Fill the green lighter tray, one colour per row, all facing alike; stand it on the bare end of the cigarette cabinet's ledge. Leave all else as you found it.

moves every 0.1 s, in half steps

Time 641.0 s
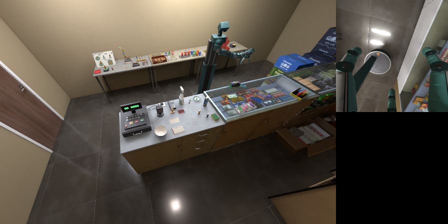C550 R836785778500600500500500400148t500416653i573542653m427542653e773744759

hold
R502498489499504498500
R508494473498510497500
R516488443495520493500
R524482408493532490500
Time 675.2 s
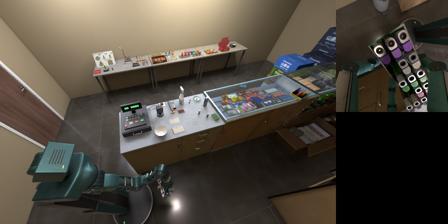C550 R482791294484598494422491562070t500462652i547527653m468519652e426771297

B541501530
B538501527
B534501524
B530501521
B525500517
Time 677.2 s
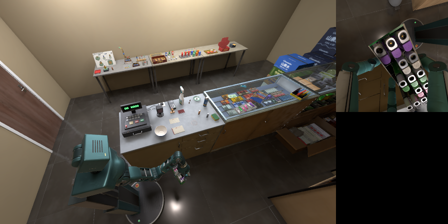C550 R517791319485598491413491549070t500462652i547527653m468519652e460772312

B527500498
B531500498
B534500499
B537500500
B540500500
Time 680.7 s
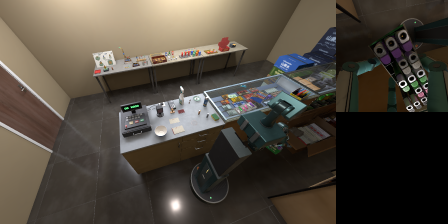C550 R748791380485598490411491545070t500462652i547527653m468519652e688771370

B568500502
B567500502
B566500502
B564500502
B561500502
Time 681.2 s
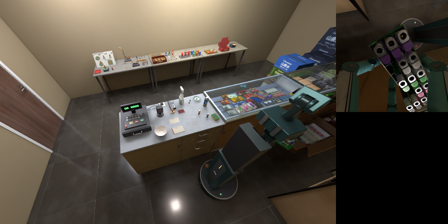C550 R779791389485598490411491544070t500462652i547527653m468519652e723771380

B559500502
B556500502
B554500502
B552500502
B549500502
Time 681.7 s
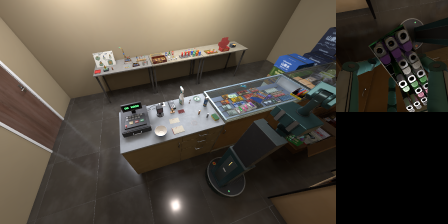C550 R811791399485598490410491544070t500462652i547527653m468519652e753771389

B546500501
B543500501
B541500501
B537500501
B534500501
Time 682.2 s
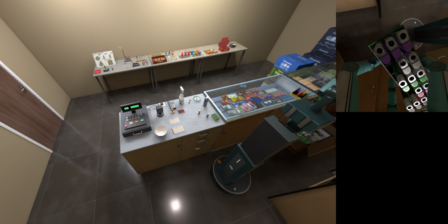C550 R831791405485598490410491543070t500462652i547527653m468519652e775771395

B531500501
B528500501
B524500501
B520500501
B517500500
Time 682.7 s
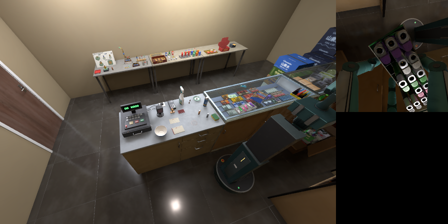C550 R845791410485598490410491543070t500462652i547527653m468519652e789771400

B513500500
B510500500
B507500500
hold
hold
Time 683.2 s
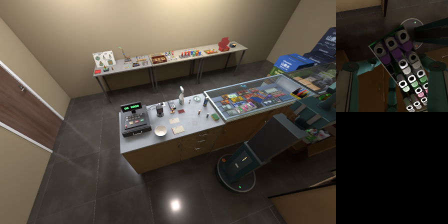C550 R849791411485598490410491543070t500462652i547527653m468519652e794771401

hold
hold
B506500499
B518500496
B532500493
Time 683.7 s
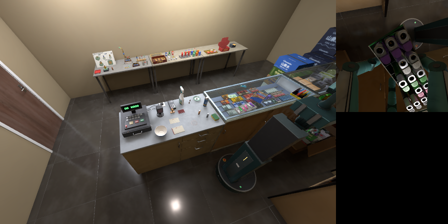C550 R852790411486599490410492544070t500462652i547527653m468519652e797772402

B544500490
B553499488
B559499486
B560499487
B557499488
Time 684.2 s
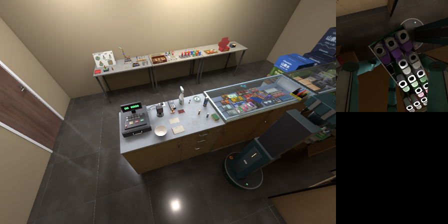C550 R885791414485598491413491548070t500462652i547527653m468519652e825772406

B551499489
B541500492
B529500495
B515500497
B504500500
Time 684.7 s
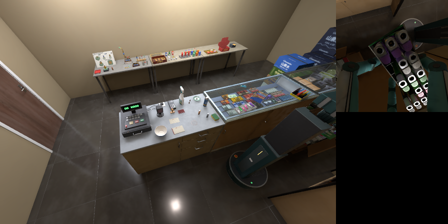C550 R902791415484598491414491550070t500462652i547527653m468519652e845771409

B499500506
B500500513
B502500520
B503500527
B503500533
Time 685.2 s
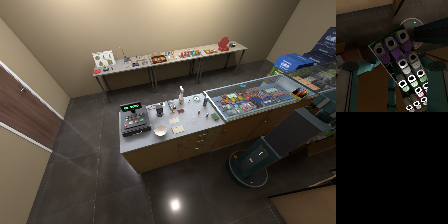C550 R900791421486598491411491545070t500462652i547527653m468519652e844772412

B503500538
R496496501 B503500543
B504500549
R497498502 B505500555
B505500560
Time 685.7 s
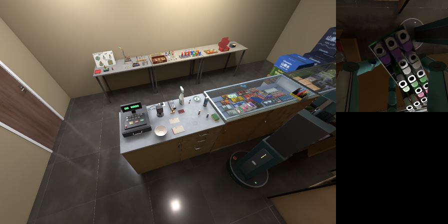C550 R893791444488598488404491527070t500462652i547527653m468519652e841771423

B505500564
B506500568
B506500572
B506500575
B506500578
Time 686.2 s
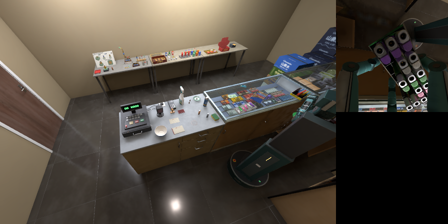C550 R878791472491598485400491500070t500462652i547527653m468519652e833771438

B507500580
B507501583
B507501585
B507501585
B507501585
